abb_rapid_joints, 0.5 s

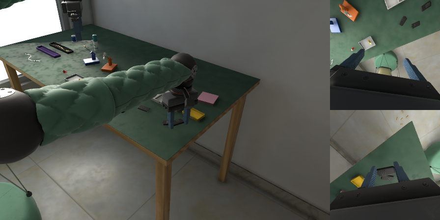R joints 96 34 -104 78 -83 81 -62, 932 -204 820, 0 0 -100, -97 -26 0, 48. L joints 105 50 -86 122 106 -98 74, 619 170 1032, 0 0 -100, 0 -100 0, 110. Torso joints 520. Camera 719 -876 1358, 19 80 -57, 97 -22 2
T_ROB_R: MoveAbsJ [96.1,34.0,-103.6,78.3,-83.1,80.8,-61.9], vmax, fine, tool0;
T_ROB_R: g_MoveTo 48.4;
T_ROB_L: MoveAbsJ [104.8,49.9,-85.9,122.1,105.9,-97.8,73.6], vmax, fine, tool0;
T_ROB_L: g_MoveTo 110.0;
Set_torso [520.1];

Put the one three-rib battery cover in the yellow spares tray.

T_ROB_R: MoveAbsJ [96.8,28.6,-104.2,71.9,-81.2,81.2,-40.7], vmax, fine, tool0;
T_ROB_R: g_MoveTo 44.3;
